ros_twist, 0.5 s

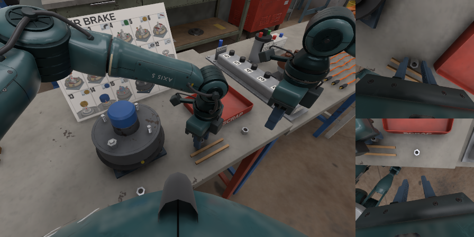R 392 -241 127, -1 -1 -100, 72 -70 0, 34. L 408 -71 16, 0 0 -100, 79 -62 0, 34. Base. Camera 108 0 450, 66 0 -75, 0 -100 0

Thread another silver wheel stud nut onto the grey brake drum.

right_twist: {linear: {x: 0.004, y: 0.002, z: -0.004}, angular: {x: 0.00, y: 0.00, z: 0.00}}
right_gripper: {position: 0.034}
left_twist: {linear: {x: 0.000, y: 0.002, z: 0.005}, angular: {x: 0.00, y: 0.00, z: 0.00}}
left_gripper: {position: 0.013}
cmd_vel: {linear: {x: 0.000, y: 0.000}, angular: {z: 0.000}}
